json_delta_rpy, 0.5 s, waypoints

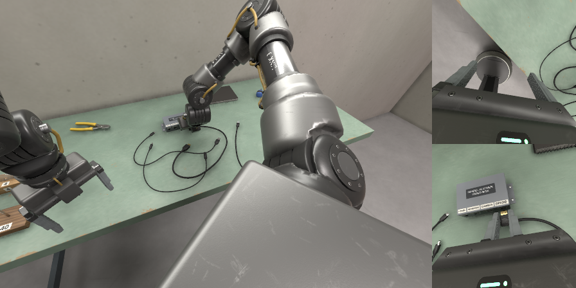R 535 -512 880, 56 -36 -74, -54 -84 0, 19. L 454 -57 992, 0 0 -100, 0 -100 0, 110. Camera 96 -68 1384, 39 -58 -71, -83 -56 0

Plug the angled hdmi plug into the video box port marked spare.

{"right": {"position": {"x": 8.9, "y": -5.5, "z": -1.7}, "rotation": {"roll": 0.4, "pitch": 0.3, "yaw": 0.0}, "grip": 0.00}, "left": {"position": {"x": 0.1, "y": 0.1, "z": -0.1}}}
